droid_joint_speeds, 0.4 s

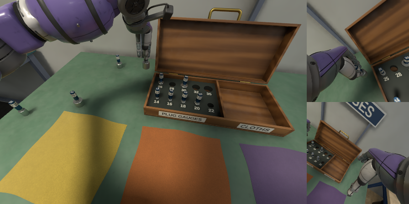R joints 45 118 29 102 -64 87 -156, 390 -352 403, 0 0 -100, 100 0 0, 96, tips 15 -12 123, 21 106 124, 4 106 125, -13 107 122. L joints 123 35 -79 97 59 -86 65, 611 104 153, 1 1 -100, -100 -8 -1, 7, tips 15 -35 124, 20 -58 126, 4 -55 125, -13 -50 122. Torso joints 360. Base. Head 9 49. Camera 184 12 386, 65 10 -75, 15 -99 0

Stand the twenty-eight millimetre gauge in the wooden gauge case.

[0.00, 0.00, 0.00, 0.00, 0.00, 0.00, 0.00, 0.00, 0.000, 0.000, 0.000, 0.000, 0.000, 0.000, 0.000, 0.000, 0.000, 0.000, 0.000, 0.000, -0.01, -0.45, 0.00, -0.18, -0.09, -0.06, 0.11, 1.00, 0.000, 0.000, 0.000, 0.000, 0.000, 0.000, 0.000, 0.000, 0.000, 0.000, 0.000, 0.000, 0.000, 0.000, 0.000, 0.000, 0.00, 0.00]
